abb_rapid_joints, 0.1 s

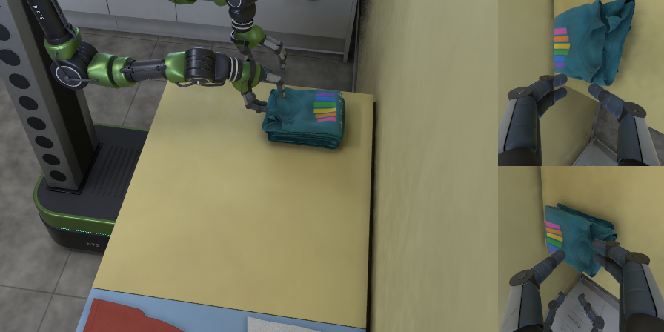R joints 3 4 103 35 -39 143, 657 -184 910, 53 17 -83, -78 -29 -56, 40, tips 0 -32 146, 12 25 146, -12 25 147. L joints -27 25 85 6 -106 26, 645 -53 911, 65 -13 -75, -76 -3 -65, 31, tips 0 20 144, 12 -28 146, -12 -28 146. Torso joints 627. Base. Camera 777 -1295 1994, -10 63 -77, 99 16 0
T_ROB_R: MoveAbsJ [2.9,3.6,102.5,35.2,-38.6,143.4], vmax, fine, tool0;
T_ROB_R: g_MoveTo 39.5;
T_ROB_R: Set_thumb [0.0,-32.0,145.9];
T_ROB_R: Set_index [11.5,24.7,146.4];
T_ROB_R: Set_middle [-11.5,24.6,146.7];
T_ROB_L: MoveAbsJ [-27.3,25.1,84.6,5.9,-105.6,25.7], vmax, fine, tool0;
T_ROB_L: g_MoveTo 30.8;
T_ROB_L: Set_thumb [0.0,19.7,143.6];
T_ROB_L: Set_index [11.5,-28.2,145.7];
T_ROB_L: Set_middle [-11.5,-28.3,145.9];
Set_torso [627.4];
Set_base [0.0,0.0,0.0];

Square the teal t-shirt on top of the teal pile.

T_ROB_R: MoveAbsJ [4.2,4.9,97.7,43.8,-37.5,134.6], vmax, fine, tool0;
T_ROB_R: g_MoveTo 27.6;
T_ROB_R: Set_thumb [0.0,-23.0,142.9];
T_ROB_R: Set_index [11.5,16.7,144.4];
T_ROB_R: Set_middle [-11.5,16.6,144.7];
T_ROB_L: MoveAbsJ [-27.1,26.0,80.6,4.5,-103.5,21.9], vmax, fine, tool0;
T_ROB_L: g_MoveTo 13.8;
T_ROB_L: Set_thumb [0.0,10.7,140.6];
T_ROB_L: Set_index [11.5,-16.2,143.7];
T_ROB_L: Set_middle [-11.5,-16.3,143.9];
Set_base [0.0,-0.1,0.0];
